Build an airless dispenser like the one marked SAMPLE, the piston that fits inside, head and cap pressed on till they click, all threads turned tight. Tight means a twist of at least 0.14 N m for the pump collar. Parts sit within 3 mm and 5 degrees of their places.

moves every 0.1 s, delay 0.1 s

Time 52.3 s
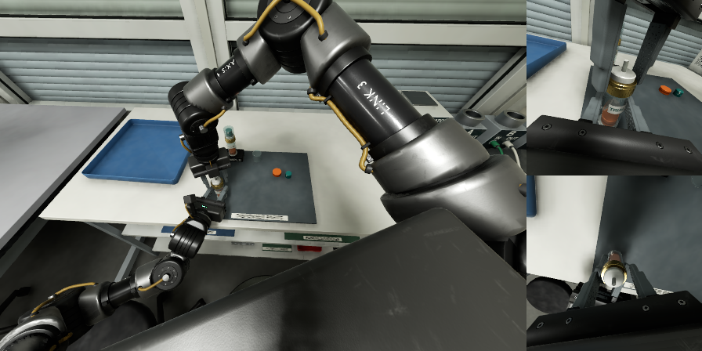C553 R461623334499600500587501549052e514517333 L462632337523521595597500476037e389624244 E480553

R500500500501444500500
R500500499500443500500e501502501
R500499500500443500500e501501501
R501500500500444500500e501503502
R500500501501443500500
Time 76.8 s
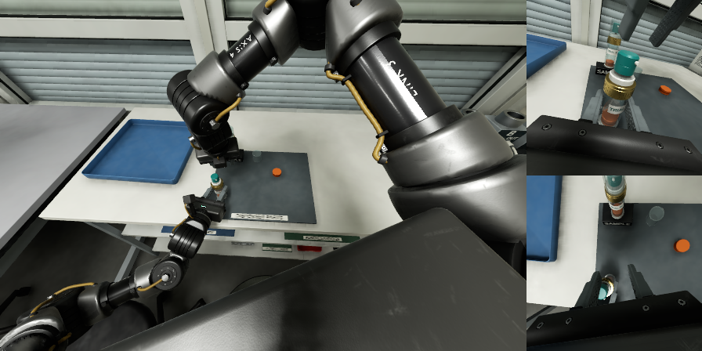C553 R469610347489592538596500528047e524509335 L462632337523521595597499476037e388624244 E480553

R515508522507481503500
R515508522507481503500
R515508522506482504500e547518521
R515508521506482505503e554525522
R515508521506482505500
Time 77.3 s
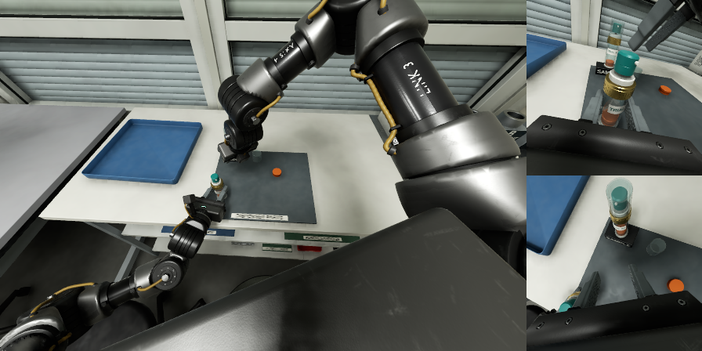C553 R477614358471586542582500557054e546517345 L462632337524521595597499476037e388624244 E480553

R515508521506481505500
R514508520505481506500e563534510
R514508520505481506503e566538506
R515508520505481506500e560536501
R515507520504481507500e551530497
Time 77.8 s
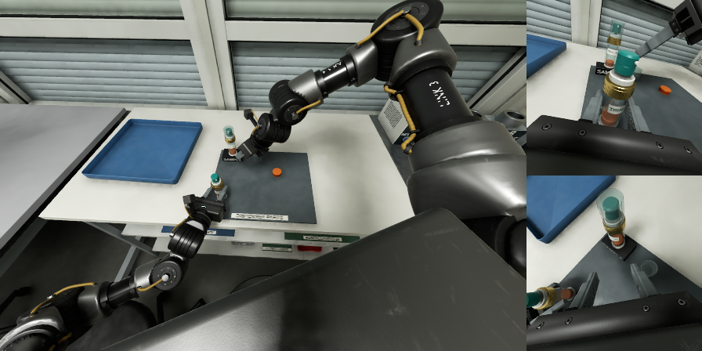C553 R483618367452579538562500578057e569529349 L462632337523521595597499476037e388624244 E480553

R514507519504481507500e544524494
R514507519504481508504
R515507519503481508500
R514508518502481508500
R512509516502481508500
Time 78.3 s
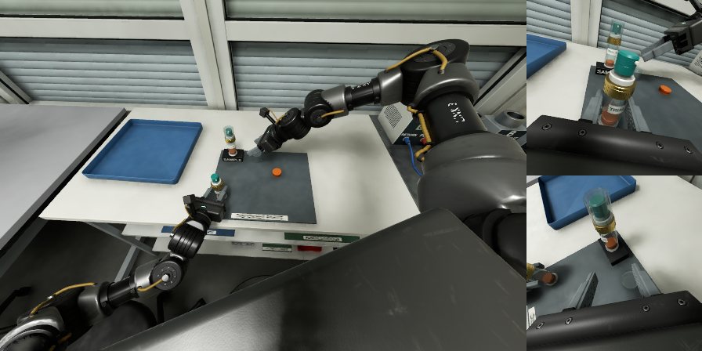C553 R491622377433570524534500594061e590542346 L462632337523521595597499476037e388624244 E480553

R507513511502481508500
R501517505501482507500
R496519500500484506500
R495515499500489505500
R497509499500494503500
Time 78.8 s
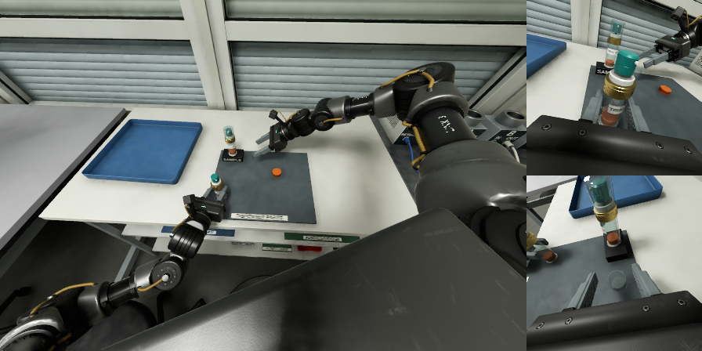C553 R494629382420561502503500600061e591552346 L462632337523521595597499476037e388624244 E480553

hold
hold
R499500500500500500500
hold
R499501500
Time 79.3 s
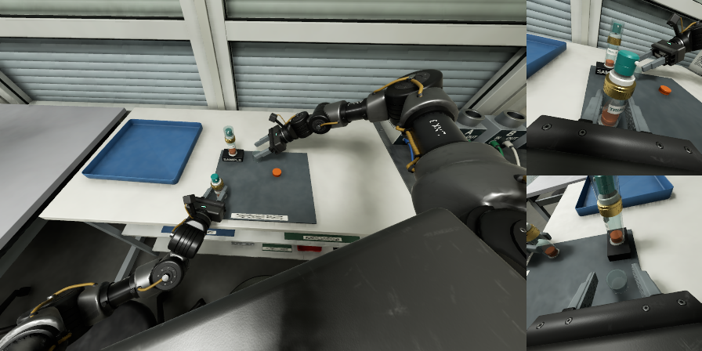C553 R493631381419558498497500600061e590554347 L462632337523521595597499476037e388624244 E480553

R497506500
R495513500
R494518500
R495520500
R498516500
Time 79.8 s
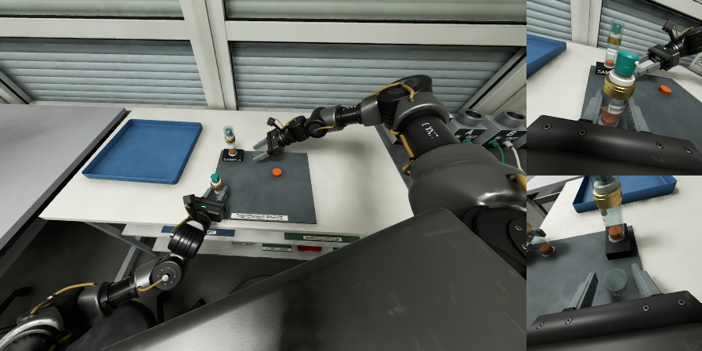C553 R491636381419558497497500600061e587557347 L462632337523521595597499476037e388624244 E480553

R500511500
R500504500
hold
hold
R500500500500500500460
R500500500500500500460
R500500500500500500460
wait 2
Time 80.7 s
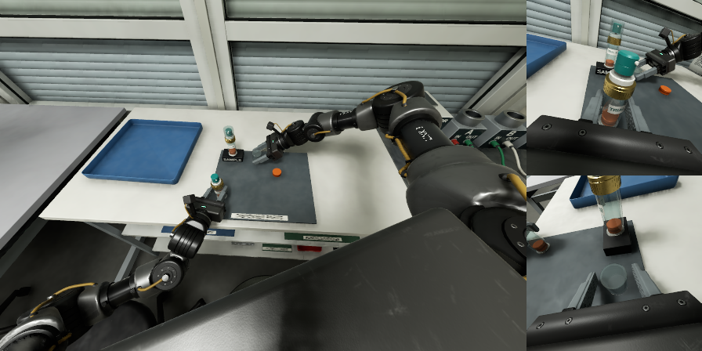C553 R491640381419558498497500600061e586561347 L462632337523521595597499476037e388624244 E480553

hold
R500500500500500500460
R500500500500500500460
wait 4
R500493500500501500500
R499483500500502500500
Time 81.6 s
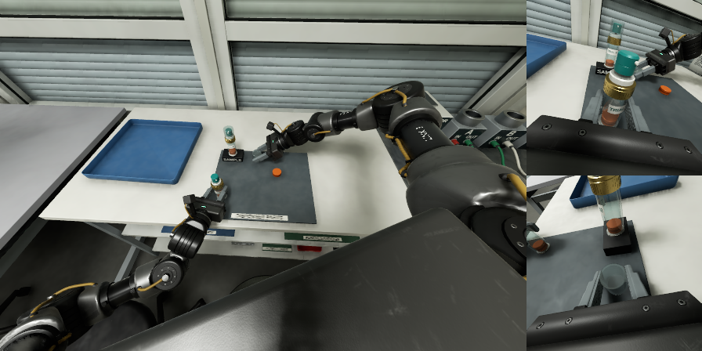C553 R491640381419558498497500600038e586561347 L462632337523521595597499476037e388624244 E480553

R498469499500504501500
R496461496500506500500
R491462485500508500500
R484469474500508500500
R478476464500507500500
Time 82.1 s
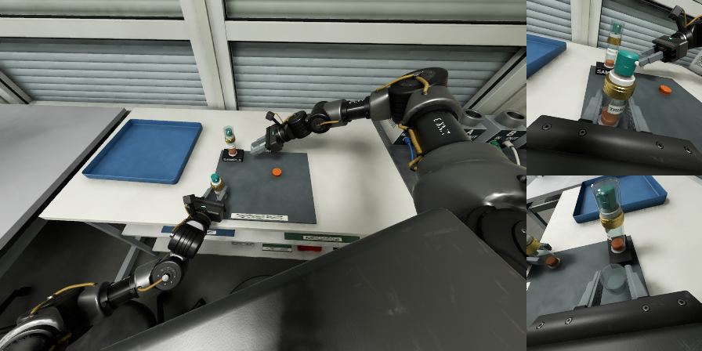C553 R489626379419558505506500600038e591552346 L462632337523521595597499476037e388624244 E480553

R475479460499507500500
R474481458499508500500
R474480459500508500500e484489505
R474480458500507500500e476488507
R474480458500507500500e472485507
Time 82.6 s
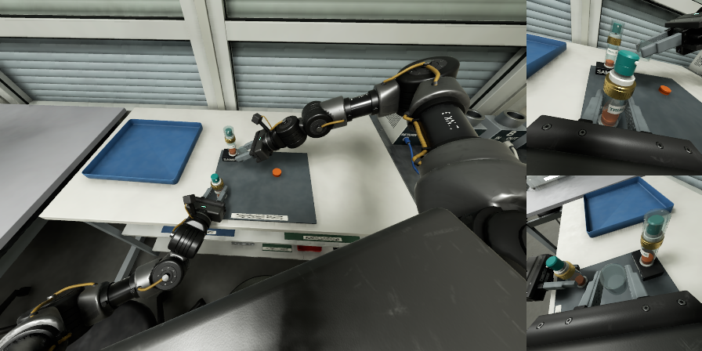C553 R477615360420558516519500598038e589547347 L462632337523521595597499476037e388624244 E480553

R474481458500508501500e464485508 Le499500503
R475482460500508500500
R475485465500507500500
R477491471500507500500
R481500484500505500500
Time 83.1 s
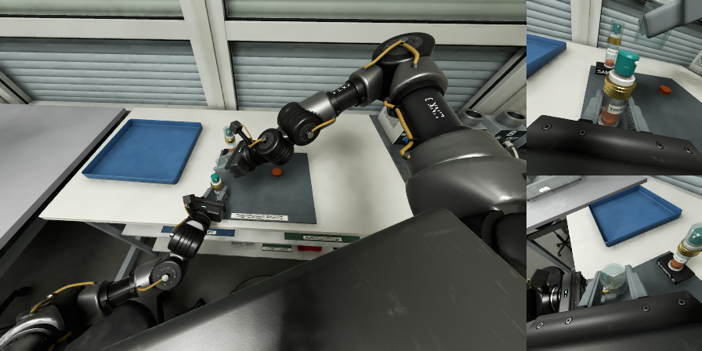C553 R464605339423558526532500595038e570538350 L462632338523521595597499476037e388624244 E480553

R485506497500504500500
R492508502
hold
hold
hold
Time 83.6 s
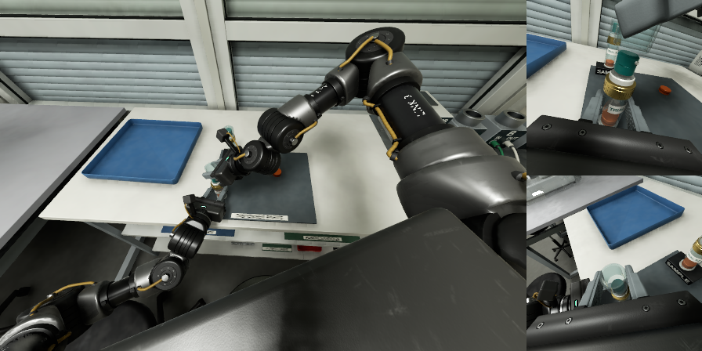C553 R458607336424558531538500593038e558537351 L462632337523521595597499476037e388623244 E480553

R500504501
R500508501
R501513500
R501515500e502514501
R500516500e501516501
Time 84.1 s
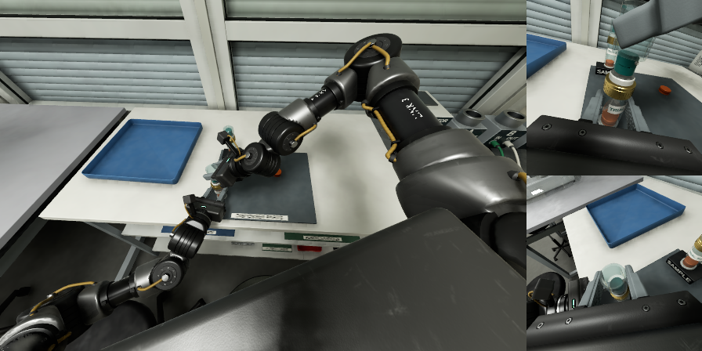C553 R458609336424558530538500593038e559541351 L462632337523521595597499476037e388623244 E480553

R500514500
R500512500
R500511500
R500510500
R500510501
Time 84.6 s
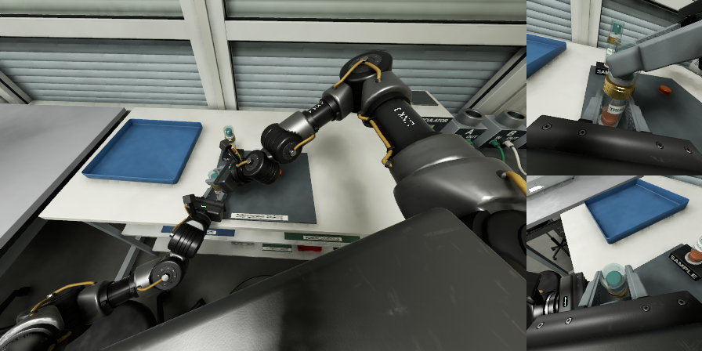C553 R458616336424558530537501593038e560548352 L462632337523521595597499476037e388623244 E480553

R500509501
R500510501
hold
hold
R500509501
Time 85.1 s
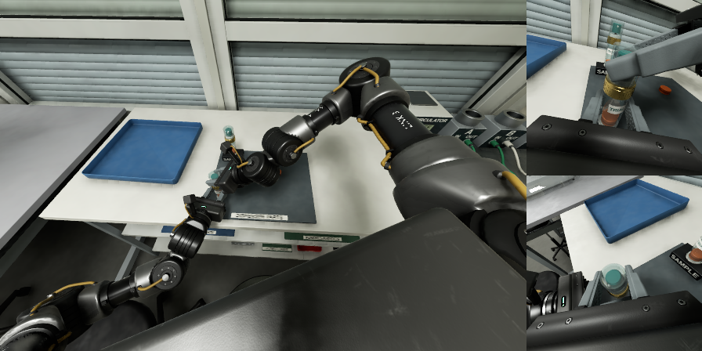C552 R458617336424557531538500593038e560550352 L462632338523520595597500476037e388624245 E480553

R500508501
R500505501
R500502501
R500499501
R500497501
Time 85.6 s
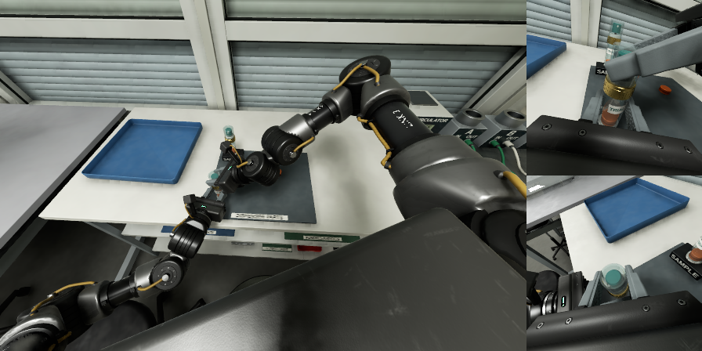C553 R458616336424557530538500593038e560549352 L462632338523521595597500476037e388624245 E480553

R500495501
hold
R500495500
hold
hold
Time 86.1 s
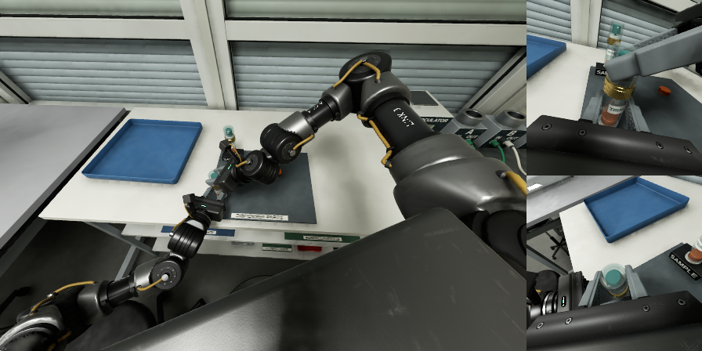C553 R458616336425558530538500593038e559547351 L462631338523520595597499476037e388623245 E480553

hold
R501499500
R501500500
R501502500
R501502500500500500517 L500502500500500500519
hold
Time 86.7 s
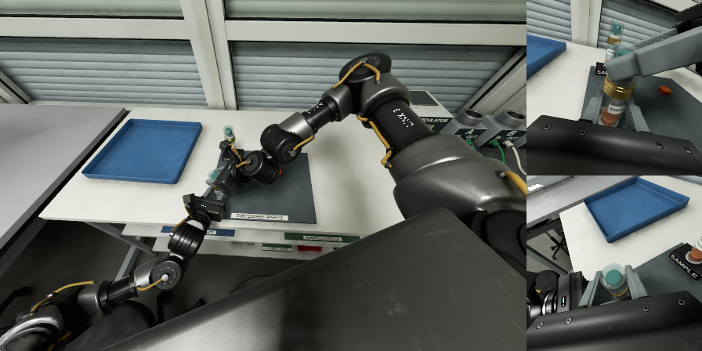C553 R458616336424558530538500593038e560548351 L462631338523521595597499476037e388623245 E480553

L500500500500500500500
R500501499
L500500500
hold
R500499500 L500500498
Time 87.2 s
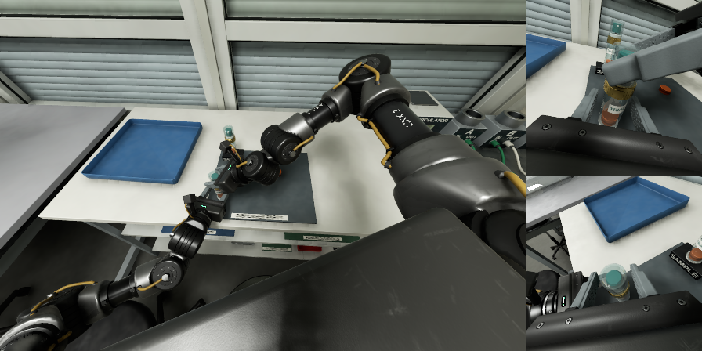C553 R458617336424558530538500593055e560549351 L462632338523521595597500476056e388623244 E480553

R500489500 L498497492
R501476500e497472499 L496494484
R501460499e495452496 L490489472
R503451497e496441492 L484486464
R504446497e500438488 L473483467
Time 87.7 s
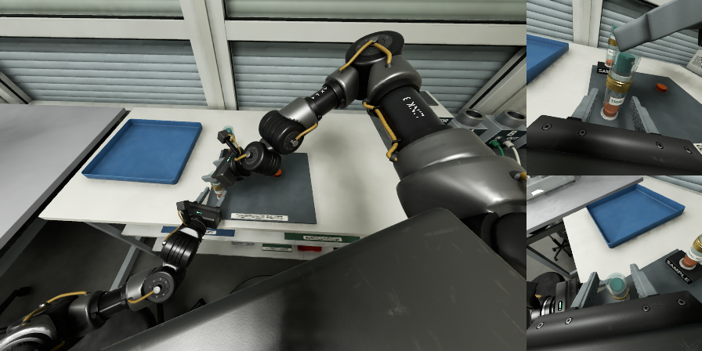C553 R458606336424558530538500593055e559539351 L459629329524521595597500476056e386624240 E480553

R506447497e503440484 L463482476
R508458497e507452485 L454482485
R510472496e509468488 L452483490
R507486498e506484493 L462483490
R503495499 L478484489
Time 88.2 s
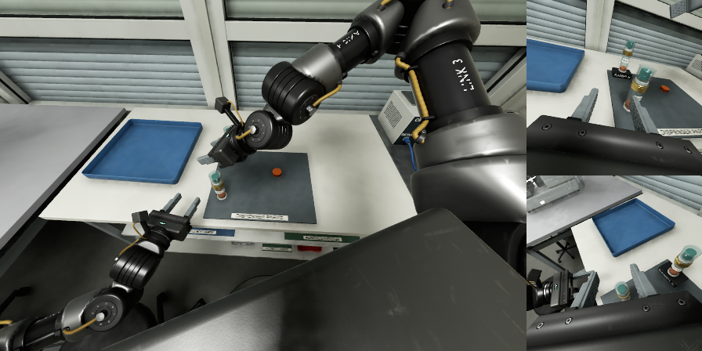C553 R462585334424558530537500593055e562513344 L439620320523521595597500476056e368611227 E480553

L492490492
hold
L500500500
hold
hold
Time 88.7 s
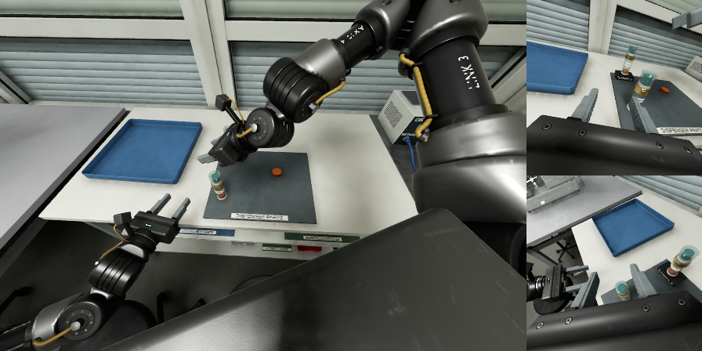C553 R463584334424558530538500593055e562512344 L436617317523521595597499476056e362605223 E480553

hold
hold
hold
hold
hold
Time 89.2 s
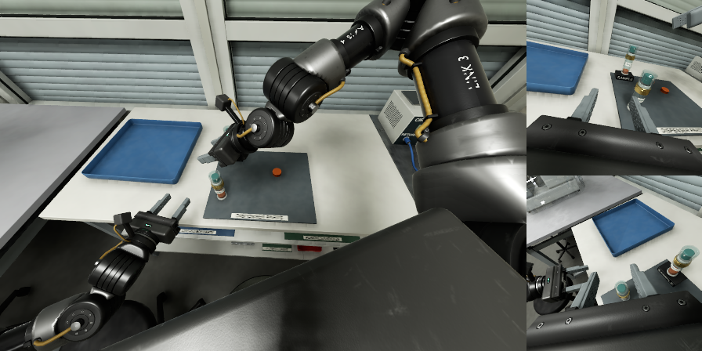C553 R463584334424558530538500593055e562512344 L436617317523521595597500476056e362605223 E480553

done
